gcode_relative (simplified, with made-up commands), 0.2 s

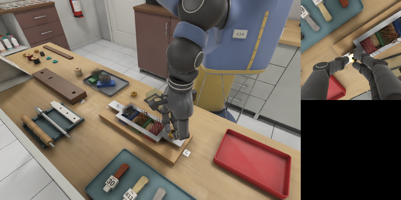R 700 -424 87, -1 0 -100, -94 -33 1, 9, tips 0 -16 177, 15 16 178, -15 15 178. Base. Camera 1036 -486 512, -75 -3 -66, -3 100 -1

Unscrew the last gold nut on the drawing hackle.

G91 G1 X-1.1 Y1.1 Z0.2 A-0.2 B0.1 C21.2 S14.7
M100 (middle) 0.0 1.1 -0.3
